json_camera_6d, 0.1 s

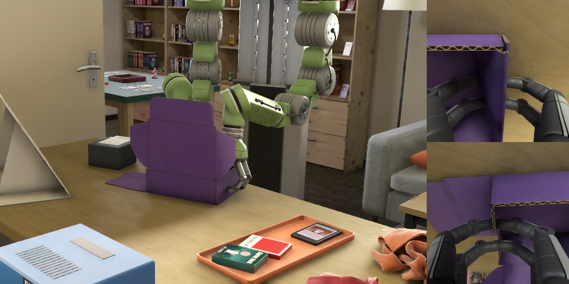R -155 85 1651, -19 98 -11, 89 12 -44, 0, tips 18 -10 130, 18 4 130, -18 6 129, -18 -4 129. L 36 136 1561, -10 99 9, 89 13 -43, 31, tips 18 16 130, 18 -31 131, -18 -28 131, -18 15 131. Base. Camera 1283, 2 -97 -24
{"right": {"position": [-0.155, 0.085, 1.651], "rotation": [0.415, 0.184, 0.891, 0.890, 0.123, -0.440], "gripper": 0.000, "thumb": [0.018, -0.010, 0.130], "index": [0.018, 0.004, 0.130], "middle": [-0.018, 0.006, 0.129], "ring": [-0.018, -0.004, 0.129]}, "left": {"position": [0.036, 0.136, 1.561], "rotation": [0.442, -0.035, 0.896, 0.891, 0.129, -0.435], "gripper": 0.031, "thumb": [0.018, 0.016, 0.130], "index": [0.018, -0.031, 0.131], "middle": [-0.018, -0.028, 0.131], "ring": [-0.018, 0.015, 0.131]}, "base": [0.000, 0.000, 0.000]}

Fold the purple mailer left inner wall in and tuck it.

{"right": {"position": [-0.156, 0.090, 1.652], "rotation": [0.417, 0.177, 0.892, 0.889, 0.126, -0.440], "gripper": 0.000, "thumb": [0.019, 0.006, 0.118], "index": [0.018, -0.021, 0.109], "middle": [-0.018, -0.018, 0.112], "ring": [-0.018, 0.019, 0.111]}, "left": {"position": [0.036, 0.144, 1.563], "rotation": [0.443, -0.037, 0.896, 0.891, 0.126, -0.436], "gripper": 0.033, "thumb": [0.018, 0.020, 0.131], "index": [0.018, -0.031, 0.131], "middle": [-0.018, -0.026, 0.130], "ring": [-0.018, 0.015, 0.131]}, "base": [0.000, 0.000, 0.000]}
